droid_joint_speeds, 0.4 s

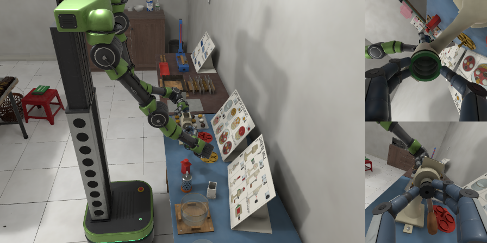R joints 2 27 26 51 -109 -71, 470 -12 928, -2 100 1, 90 1 44, 22, tips 0 -20 144, 12 18 145, -12 19 146. L joints 22 2 66 71 -71 -164, 471 130 930, 1 -100 0, 78 1 -63, 49, tips 0 33 145, 12 -34 146, -12 -33 146. Torso joints 768. Base. Camera 256 -1361 1961, 11 81 -58, 99 -11 3

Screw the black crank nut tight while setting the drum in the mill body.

[0.00, -0.26, 0.56, -0.03, 0.10, -0.16, 0.83, 0.000, -0.003, 0.000, 0.000, 0.003, 0.001, 0.000, 0.003, 0.000, -0.02, 0.02, 0.04, -0.26, -0.10, 0.44, 0.73, 0.000, 0.000, 0.000, 0.000, 0.000, 0.000, 0.000, 0.000, 0.000, 0.000, 0.000, 0.000, 0.000]
